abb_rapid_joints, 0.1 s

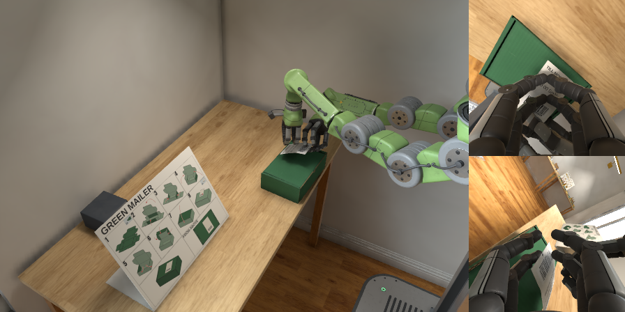R joints 12 14 52 19 123 -137 -19, 549 -68 164, -13 95 -28, 48 31 82, 12, tips 18 -14 146, 18 14 146, -18 14 146, -18 -14 146. L joints -24 47 29 28 132 131 -76, 632 -50 169, 0 0 -100, 61 -79 0, 0, tips 18 6 146, 18 -6 146, -18 -6 146, -18 7 146. Torso joints 695. Base. Camera 172 1042 1042, 42 -65 -63, -84 -54 -1
T_ROB_R: MoveAbsJ [12.2,14.2,51.8,18.5,122.6,-137.1,-18.7], vmax, fine, tool0;
T_ROB_R: g_MoveTo 12.5;
T_ROB_R: Set_thumb [18.5,-14.1,146.2];
T_ROB_R: Set_index [18.4,14.4,146.2];
T_ROB_R: Set_middle [-18.4,14.4,146.3];
T_ROB_R: Set_ring [-18.4,-14.2,146.3];
T_ROB_L: MoveAbsJ [-24.2,47.2,29.1,28.0,132.4,130.8,-75.8], vmax, fine, tool0;
T_ROB_L: g_MoveTo 0.0;
T_ROB_L: Set_thumb [18.0,6.4,146.3];
T_ROB_L: Set_index [18.4,-6.3,146.5];
T_ROB_L: Set_middle [-18.4,-5.7,146.2];
T_ROB_L: Set_ring [-18.4,7.0,146.0];
Set_torso [695.1];
Set_base [0.0,0.0,0.0];

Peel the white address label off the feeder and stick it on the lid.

T_ROB_R: MoveAbsJ [12.1,16.6,49.4,16.7,122.7,-137.7,-18.4], vmax, fine, tool0;
T_ROB_R: g_MoveTo 12.7;
T_ROB_R: Set_thumb [18.5,-14.3,146.2];
T_ROB_R: Set_index [18.4,14.0,145.9];
T_ROB_R: Set_middle [-18.4,14.7,146.4];
T_ROB_R: Set_ring [-18.4,-14.3,146.3];
T_ROB_L: MoveAbsJ [-24.3,47.3,28.3,28.2,133.0,130.0,-75.2], vmax, fine, tool0;
T_ROB_L: Set_thumb [18.0,3.3,145.1];
T_ROB_L: Set_index [18.4,-2.3,144.7];
T_ROB_L: Set_middle [-18.4,-1.6,144.3];
T_ROB_L: Set_ring [-18.4,2.7,144.2];
Set_base [-0.2,0.0,0.0];
